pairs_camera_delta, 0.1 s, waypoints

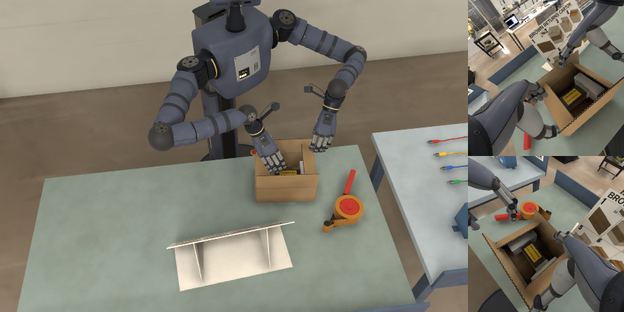R 150 -21 1638, 22 24 95, 46 83 -32, 96, tips 15 -35 107, 21 129 108, 4 130 109, -13 130 105, -30 123 85. L 308 -61 1639, -16 54 82, 21 -80 57, 65, tips 15 -7 124, 21 -87 125, 4 -87 125, -12 -87 121, -27 -89 109. Base. Camera 2273, -4 -62 -79

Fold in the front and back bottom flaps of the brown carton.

R: position x=+14 y=+10 z=-1 rotation rx=-7.3 ry=-8.3 rz=-12.5 thumb thumb_x=+0 thumb_y=+0 thumb_z=+0 index index_x=+0 index_y=-1 index_z=+0 middle middle_x=+0 middle_y=+0 middle_z=+0 ring ring_x=+0 ring_y=+0 ring_z=+0 little little_x=+0 little_y=+0 little_z=-1 | L: position x=+0 y=-39 z=+31 rotation rx=+1.1 ry=+14.8 rz=+6.9 grip=-1 thumb thumb_x=+0 thumb_y=+0 thumb_z=+0 ring ring_x=+0 ring_y=+0 ring_z=+0 little little_x=+0 little_y=-1 little_z=+0 | base forward=+0 left=+0 turn_left=+0.0
